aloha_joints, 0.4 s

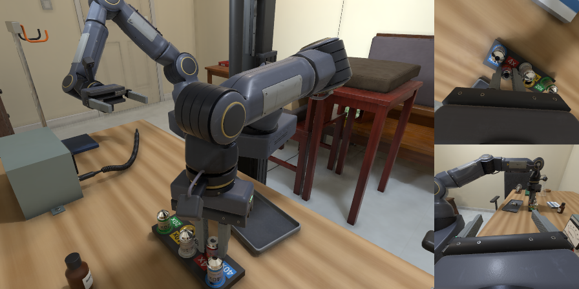R joints 12 37 4 105 65 76 36, 445 -44 150, -4 100 -7, 100 4 7, 110. L joints 33 59 54 51 116 -87 -157, 616 373 35, 1 0 -100, 28 -96 0, 22. Torso joints 362. Camera 861 565 370, -72 -53 -45, -59 81 -1
[0.584, 1.034, 0.946, 0.898, 2.016, -1.527, -2.735, 0.20, 0.201, 0.642, 0.063, 1.831, 1.134, 1.332, 0.628, 1.00, 0.362]

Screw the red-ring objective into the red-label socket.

[0.587, 1.036, 0.956, 0.900, 2.010, -1.531, -2.833, 0.34, 0.201, 0.643, 0.063, 1.831, 1.134, 1.332, 0.628, 1.00, 0.362]
